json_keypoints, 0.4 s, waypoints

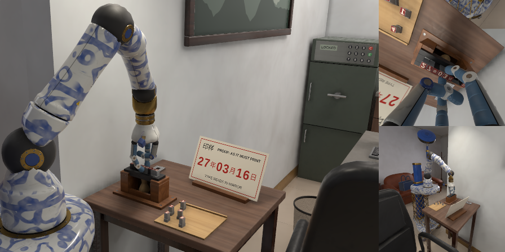R 494 -36 112, 5 0 -100, 10 99 0, 24, tips 0 29 102, 14 8 149, -13 8 150. Base. Camera -551 -672 608, 87 41 -28, 43 -90 3
{"arm": {"points": [488.2, -35.3, 231.9, 492.0, -57.6, 112.0, 496.4, -13.8, 112.1], "thumb": [0.0, 28.9, 101.9], "index": [13.9, 7.9, 149.2], "middle": [-12.8, 8.0, 149.6]}, "base": [0.0, 0.0, 0.000]}

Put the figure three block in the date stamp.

{"arm": {"points": [488.1, -35.4, 231.7, 491.7, -60.4, 111.8, 496.7, -11.2, 111.9], "thumb": [0.0, 28.8, 101.9], "index": [17.6, 10.5, 149.1], "middle": [-16.6, 10.6, 149.6]}}
